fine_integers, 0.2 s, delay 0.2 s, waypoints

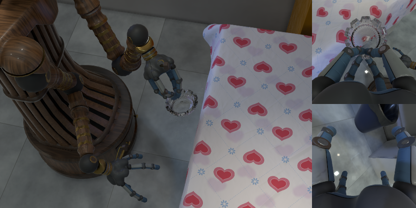R 457 -343 393, 71 18 -68, 33 -94 10, 195, tips 0 -110 179, 109 0 179, 0 109 179, -109 0 179. L 582 -115 796, 59 -45 -68, -10 -87 49, 12, tips 0 13 175, 10 4 177, -2 -18 177, -19 -3 177. Camera 814 -973 2276, -17 47 -87, 97 22 -7
45730,-34263,39263,-27876,-5451,-12334,19540,0,-10957,17894,10938,2,17899,0,10937,17900,-10937,2,17900,58184,-11538,79591,24829,875,8459,1153,0,1336,17464,953,355,17728,-220,-1777,17666,-1913,-315,17716

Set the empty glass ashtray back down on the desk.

45714,-34296,39350,-27875,-5457,-12350,19540,0,-10955,17894,10935,2,17900,0,10935,17900,-10935,2,17900,58869,-11571,80626,24766,900,8527,0,0,-1157,15482,-2646,-1744,14530,1503,1452,15243,1090,1984,15516
